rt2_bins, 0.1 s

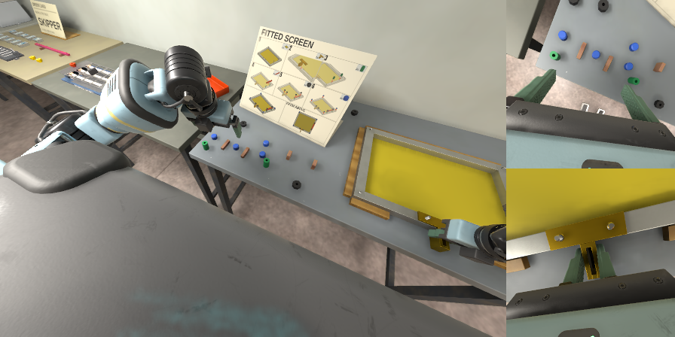R 470 -385 23, 34 -2 -94, -4 -100 0, 21. L 458 284 160, 37 7 -93, 17 -98 0, 110. Base. Head 25 55. Camera 152 30 507, 52 24 -82, 42 -91 0

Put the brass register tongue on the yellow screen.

0 128 128 128 128 128 128 165 128 128 128 128 128 128 0 128 128 128 128 128
